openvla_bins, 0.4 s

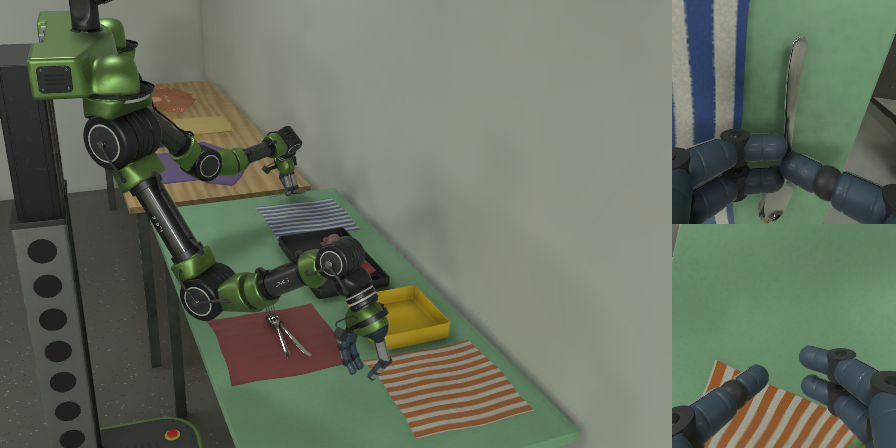R 56 289 1430, -3 91 42, -77 -29 57, 22, tips 0 -20 145, 12 19 147, -12 19 147. L -167 -109 2541, 10 87 47, -41 -40 82, 0, tips 0 7 128, 12 -7 130, -12 -6 130. Base. Camera 1014, 3 -90 -43

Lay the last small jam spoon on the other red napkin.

127 126 134 128 126 127 44 128 128 128 128 128 128 128 128 128 129 124 119 128 131 130 0 128 128 128 128 128 128 128 128 128 128 128 128
